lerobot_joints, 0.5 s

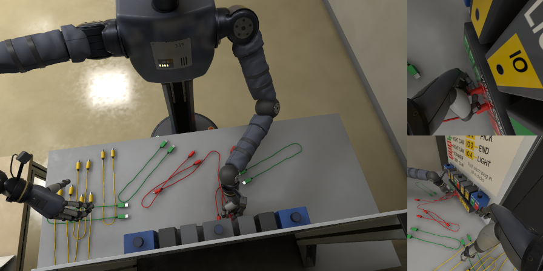R joints -53 111 35 88 152 -55 -41, 492 -350 296, -28 37 -88, 79 61 0, 96, tips 15 -12 123, 21 106 124, 4 106 125, -13 107 122, -28 104 102. L joints 32 22 -50 84 14 -72 151, 610 124 41, 54 -52 -66, -9 -82 57, 2, tips 16 -35 105, 18 -60 108, 7 -44 65, -10 -42 58, -22 -41 52. Torso joints 853. Base. Camera 709 6 1108, -40 7 -91, 15 99 1
{"right_j1.pos": -52.7, "right_j2.pos": 110.5, "right_j3.pos": 34.6, "right_j4.pos": 88.1, "right_j5.pos": 151.7, "right_j6.pos": -55.1, "right_j7.pos": -40.9, "right_grip.pos": 100, "right_thumb_x.pos": 14.9, "right_thumb_y.pos": -12.0, "right_thumb_z.pos": 123.1, "right_index_x.pos": 21.1, "right_index_y.pos": 105.7, "right_index_z.pos": 124.2, "right_middle_x.pos": 4.0, "right_middle_y.pos": 106.3, "right_middle_z.pos": 125.3, "right_ring_x.pos": -12.5, "right_ring_y.pos": 106.7, "right_ring_z.pos": 121.6, "right_little_x.pos": -28.1, "right_little_y.pos": 104.4, "right_little_z.pos": 102.2, "left_j1.pos": 31.7, "left_j2.pos": 22.0, "left_j3.pos": -50.1, "left_j4.pos": 83.9, "left_j5.pos": 14.0, "left_j6.pos": -72.4, "left_j7.pos": 151.2, "left_grip.pos": 2, "left_thumb_x.pos": 16.5, "left_thumb_y.pos": -35.2, "left_thumb_z.pos": 105.0, "left_index_x.pos": 18.2, "left_index_y.pos": -59.8, "left_index_z.pos": 108.2, "left_middle_x.pos": 6.5, "left_middle_y.pos": -43.9, "left_middle_z.pos": 65.4, "left_ring_x.pos": -9.8, "left_ring_y.pos": -42.1, "left_ring_z.pos": 57.5, "left_little_x.pos": -21.9, "left_little_y.pos": -41.1, "left_little_z.pos": 52.3, "t1.pos": 853.4, "forward.pos": 0.0, "left.pos": 0.0, "turn_left.pos": 0.0}

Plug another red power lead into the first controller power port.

{"right_j1.pos": -52.8, "right_j2.pos": 110.7, "right_j3.pos": 34.7, "right_j4.pos": 88.0, "right_j5.pos": 151.8, "right_j6.pos": -55.1, "right_j7.pos": -41.0, "right_grip.pos": 100, "right_thumb_x.pos": 14.9, "right_thumb_y.pos": -12.0, "right_thumb_z.pos": 123.1, "right_index_x.pos": 21.1, "right_index_y.pos": 105.6, "right_index_z.pos": 124.3, "right_middle_x.pos": 3.9, "right_middle_y.pos": 106.3, "right_middle_z.pos": 125.3, "right_ring_x.pos": -12.6, "right_ring_y.pos": 106.7, "right_ring_z.pos": 121.6, "right_little_x.pos": -28.2, "right_little_y.pos": 104.3, "right_little_z.pos": 102.2, "left_j1.pos": 32.0, "left_j2.pos": 22.0, "left_j3.pos": -50.0, "left_j4.pos": 83.5, "left_j5.pos": 13.9, "left_j6.pos": -72.0, "left_j7.pos": 150.9, "left_grip.pos": 17, "left_thumb_x.pos": 17.3, "left_thumb_y.pos": -24.5, "left_thumb_z.pos": 106.4, "left_index_x.pos": 17.2, "left_index_y.pos": -68.3, "left_index_z.pos": 108.2, "left_middle_x.pos": 6.5, "left_middle_y.pos": -43.9, "left_middle_z.pos": 74.4, "left_ring_x.pos": -9.7, "left_ring_y.pos": -40.9, "left_ring_z.pos": 65.3, "left_little_x.pos": -22.0, "left_little_y.pos": -40.3, "left_little_z.pos": 57.7, "t1.pos": 853.4, "forward.pos": 0.0, "left.pos": 0.0, "turn_left.pos": 0.0}
